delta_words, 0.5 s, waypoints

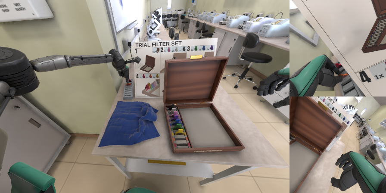R 404 245 235, 0 100 1, 4 -1 100, 40, tips 15 19 124, 21 74 125, 4 74 125, -12 75 122, -28 77 109. L -141 361 570, -1 100 -1, 8 0 -100, 0, tips 15 -36 125, 17 -52 126, 6 -43 73, -10 -40 65, -22 -39 59. Base. Head 17 31. Camera 425, -4 67 74, 100 6 0

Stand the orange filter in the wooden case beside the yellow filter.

R right 0 open 1t500500500i500500500m500500500r500500500l500500500 L up 19t501494498i500501499m500500497r499499496l500499497 B500500500 E500500
